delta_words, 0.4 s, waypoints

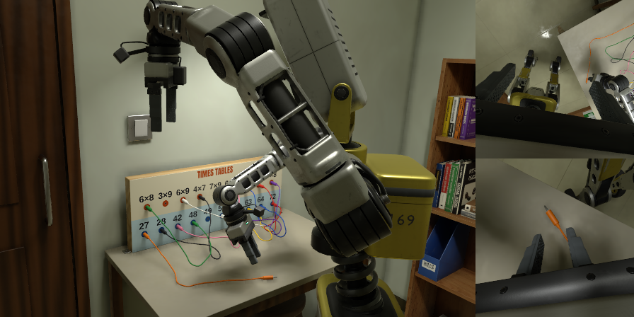R 70 597 1136, 45 88 -12, -25 0 -97, 34. L -151 145 864, 0 100 0, 9 0 100, 110. Base. Camera 668, 1 25 97, 100 -3 0

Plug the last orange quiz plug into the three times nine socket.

R right 37 down 58 near 9 tipaway 0 L right 0 B500500500
